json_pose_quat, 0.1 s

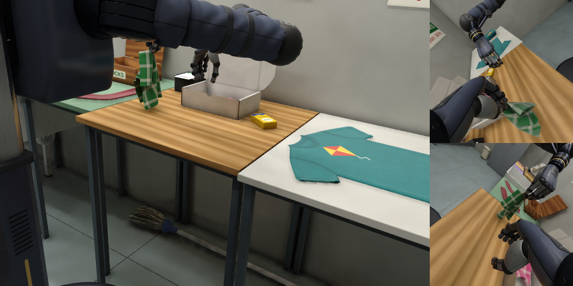R 549 -75 173, 0 0 -100, 5 100 0, 45, tips 14 17 124, 21 77 125, 4 77 125, -12 77 122, -27 79 109. L 575 170 229, 0 0 -100, -3 100 0, 0, tips 15 -43 124, 23 -54 125, 5 -51 126, -12 -47 122, -27 -49 109. Base. Camera -452 -721 445, 79 47 -39, 53 -85 6
{"right": {"position": [0.549, -0.075, 0.173], "rotation": [0.001, 0.025, 1.000, 0.002], "gripper": 0.045, "thumb": [0.014, 0.017, 0.124], "index": [0.021, 0.077, 0.125], "middle": [0.004, 0.077, 0.125], "ring": [-0.012, 0.077, 0.122], "little": [-0.027, 0.079, 0.109]}, "left": {"position": [0.575, 0.170, 0.229], "rotation": [0.002, 0.016, -1.000, 0.001], "gripper": 0.000, "thumb": [0.015, -0.043, 0.124], "index": [0.023, -0.054, 0.125], "middle": [0.005, -0.051, 0.126], "ring": [-0.012, -0.047, 0.122], "little": [-0.027, -0.049, 0.109]}, "base": [0.000, 0.000, 0.000]}

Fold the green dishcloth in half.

{"right": {"thumb": [0.015, 0.016, 0.124]}, "left": {"position": [0.597, 0.137, 0.225], "rotation": [0.002, 0.012, -1.000, 0.002], "thumb": [0.020, -0.075, 0.107], "index": [0.020, -0.039, 0.118], "middle": [0.005, -0.042, 0.120]}}
